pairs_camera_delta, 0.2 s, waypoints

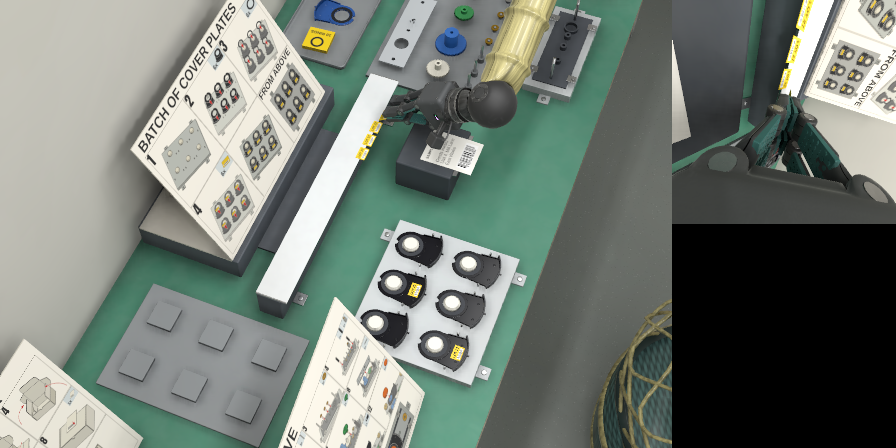R 115 -221 2057, -69 -4 72, -54 -62 -56, 0. Base. Camera 1716, -4 -54 -84

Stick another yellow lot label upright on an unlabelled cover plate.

position x=+14 y=+35 z=-36 rotation rx=-2.6 ry=+6.0 rz=-3.7
